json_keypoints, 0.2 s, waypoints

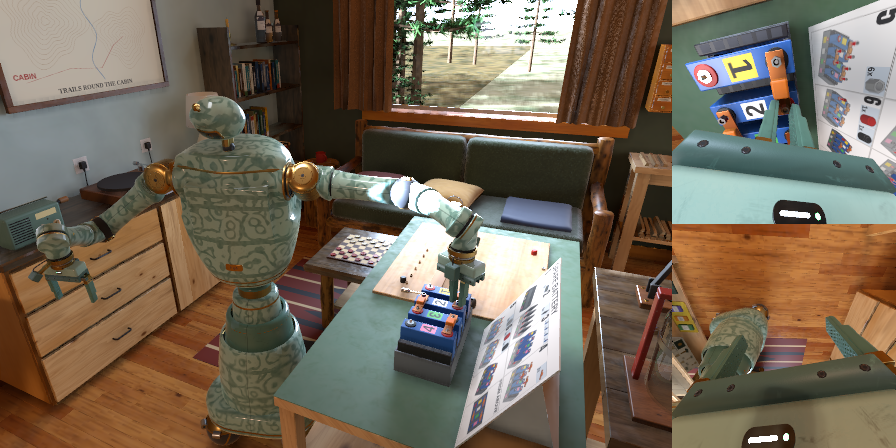R 375 -430 48, -9 0 -100, 0 -100 0, 110. L 372 700 144, 0 2 -100, 65 76 1, 16. Base. Camera 1380 575 802, -90 -17 -41, -17 98 -2
{"right": {"points": [386.3, -429.3, 167.5, 375.1, -364.8, 47.7, 375.3, -494.8, 48.3]}, "left": {"points": [372.6, 698.6, 264.4, 383.8, 714.3, 144.6, 360.5, 686.7, 144.2]}, "base": [0.0, 0.0, 0.000]}

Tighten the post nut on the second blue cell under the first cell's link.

{"right": {"points": [386.4, -429.3, 167.5, 375.2, -364.8, 47.8, 375.3, -494.8, 48.3]}, "left": {"points": [371.7, 699.6, 264.4, 378.6, 708.4, 144.5, 365.6, 693.1, 144.3]}}
